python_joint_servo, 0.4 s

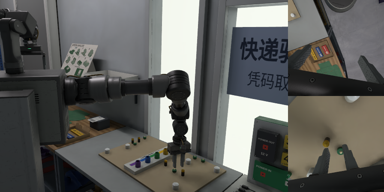R joints 65 109 -112 97 -44 3 72, 129 -701 72, 0 0 -100, -10 99 0, 30. L joints 159 -5 -137 93 -28 66 -164, 456 28 540, 0 0 -100, 0 100 0, 110. Torso joints 809. Base. Camera -973 -303 737, 95 -19 -25, -19 -98 0
right.servo_j([1.137, 1.895, -1.949, 1.700, -0.776, 0.044, 1.263])
right.gripper.move(0.030)
left.servo_j([2.771, -0.081, -2.390, 1.621, -0.486, 1.150, -2.856])
left.gripper.move(0.110)
torso.move(0.809)
base.move(0.000, 0.000, 0.000)

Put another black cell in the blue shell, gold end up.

right.servo_j([1.123, 1.886, -1.966, 1.609, -0.749, 0.104, 1.209])
